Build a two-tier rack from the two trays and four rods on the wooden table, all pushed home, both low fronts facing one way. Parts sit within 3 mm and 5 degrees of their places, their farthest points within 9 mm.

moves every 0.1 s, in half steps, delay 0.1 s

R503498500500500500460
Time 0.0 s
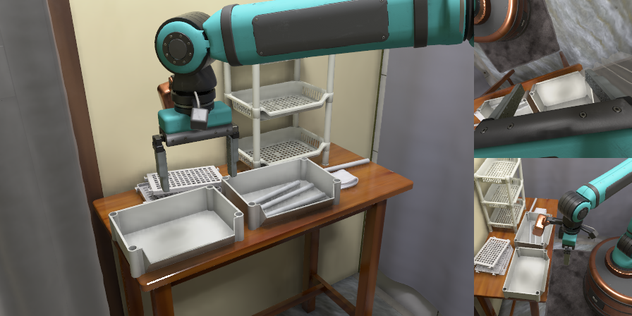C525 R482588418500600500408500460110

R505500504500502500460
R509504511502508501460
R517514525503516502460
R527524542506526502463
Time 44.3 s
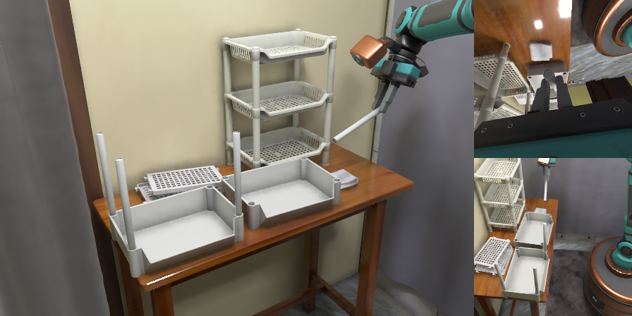C525 R588593528464590474560500420013

R410428454518480478500
R399440462520478480500
R393448467520478480500
R387456472521478481500
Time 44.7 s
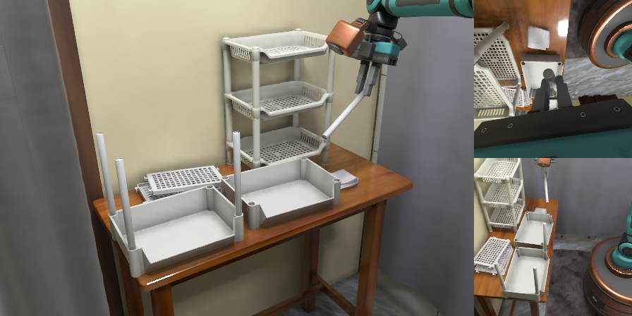C525 R572581520480596481570500429013

R383462474521478481500
R380468478524478480500
R380472478526476482500
R379478479527476483500
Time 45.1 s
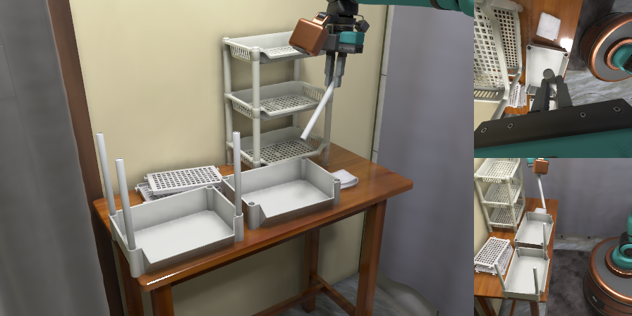C525 R551575515495600493580499439013

R378480478529476484500
R379486476529476484500
R379490476532476483500
R381494473532476483500
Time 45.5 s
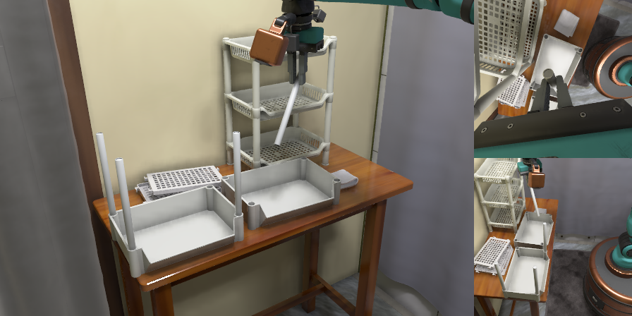C525 R527572511507599514589500454013

R382498472533476485500
R386504469534474487500
R390510467535474489500
R394514465534476490500
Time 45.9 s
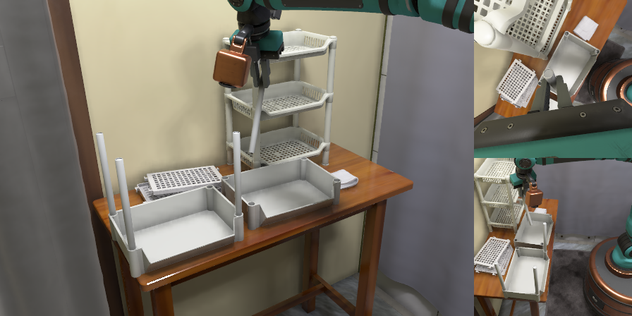C525 R506573505512593536595500468013

R398520463536476491500
R405528464536476491500
R414536462537478493500
R430544464534480495500
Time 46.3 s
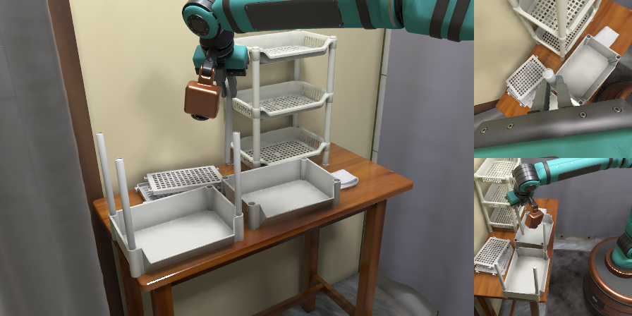C525 R488578499511581557598500481013

R445548467530482497500
R466542475521486498500
R482530484513492499500
R494516491
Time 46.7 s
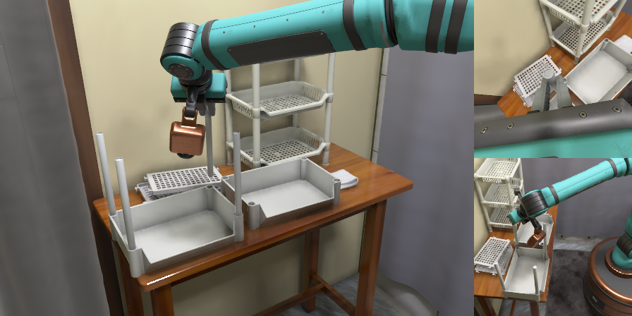C525 R480585494507572569599500490013

hold
R501498498500500500500
R503496500
hold
hold
